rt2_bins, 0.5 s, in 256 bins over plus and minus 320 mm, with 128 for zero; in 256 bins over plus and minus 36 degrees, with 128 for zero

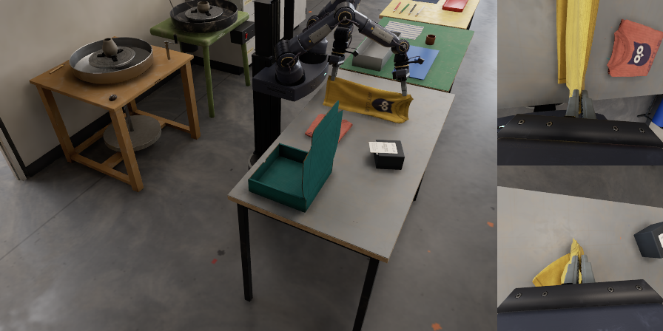R 645 -62 144, 36 -29 -89, 5 -94 32, 5. L 279 -75 142, 1 -32 -95, 4 -95 32, 4. Base. Camera 956 -1960 1221, -42 64 -65, 85 52 -4

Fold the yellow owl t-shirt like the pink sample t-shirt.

0 128 141 115 124 128 128 255 128 141 115 124 127 128 255 128 128 128
